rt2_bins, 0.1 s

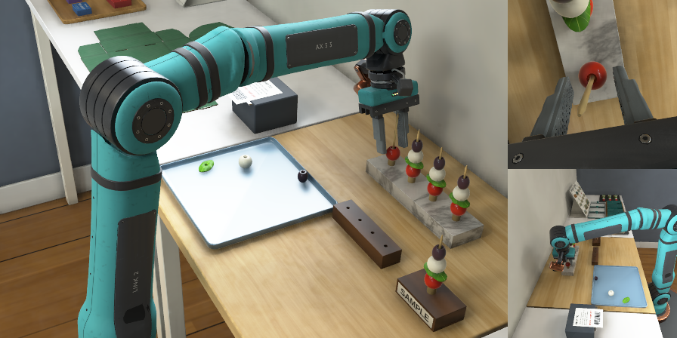R 681 81 75, 1 -29 -96, -100 -1 0, 41. Camera -93 -864 834, 37 74 -57, 90 -44 0

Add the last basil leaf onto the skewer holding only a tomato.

0 128 128 145 128 128 128 160
